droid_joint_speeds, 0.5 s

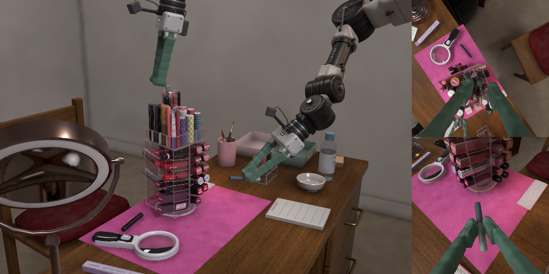R joints 87 11 -125 89 3 -39 -85, 544 74 84, 55 52 -66, 69 -73 0, 10. L joints 122 -3 -132 39 -73 29 -2, 741 207 349, 13 17 -98, 71 -70 -2, 26. Torso joints 532. Camera 104 1110 580, 46 -83 -33, -87 -49 1

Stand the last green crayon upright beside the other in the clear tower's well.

[-0.24, 0.16, 0.08, 0.14, 1.13, 0.11, -0.96, 1.00, 0.11, 0.12, 0.12, 0.17, -0.08, 0.12, -0.05, 0.79, 0.000]
